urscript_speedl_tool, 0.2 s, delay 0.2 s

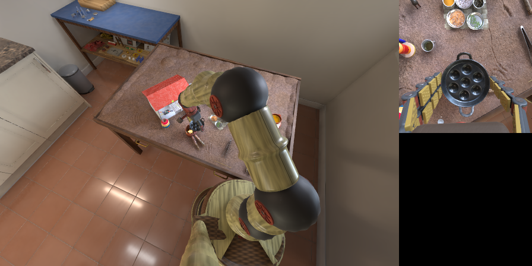R -15 794 479, 15 98 10, 64 -2 -77, 93. Base. Head 4 62. Camera 933, 0 89 47, 100 0 0

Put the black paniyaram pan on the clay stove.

speedl(in_tool([-0.016, -0.013, 0.042, -0.01, -0.03, 0.01]), a=5)
rq_move(94)
set_base([0.000, 0.000, 0.00])
set_head([0.00, 0.00])
